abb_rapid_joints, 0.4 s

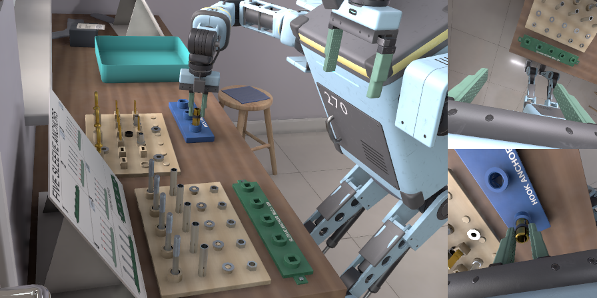R joints 122 79 -99 133 -95 84 -13, 373 -341 80, 1 0 -100, -92 39 -1, 23. L joints 24 137 39 108 143 -95 41, 368 278 419, 0 0 -100, 0 -100 0, 110. Torso joints 352. Base. Camera 907 907 689, -40 -79 -47, -91 41 9
T_ROB_R: MoveAbsJ [122.1,78.6,-98.6,132.8,-95.4,84.1,-12.6], vmax, fine, tool0;
T_ROB_R: g_MoveTo 22.6;
T_ROB_L: MoveAbsJ [24.1,137.1,39.4,108.4,143.1,-95.2,41.3], vmax, fine, tool0;
T_ROB_L: g_MoveTo 110.0;
Set_torso [351.8];
Set_base [0.0,0.0,0.0];

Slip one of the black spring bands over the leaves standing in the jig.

T_ROB_R: MoveAbsJ [122.4,78.6,-98.3,132.9,-95.1,84.4,-12.6], vmax, fine, tool0;
T_ROB_R: g_MoveTo 33.6;
Set_base [-0.1,0.0,0.0];
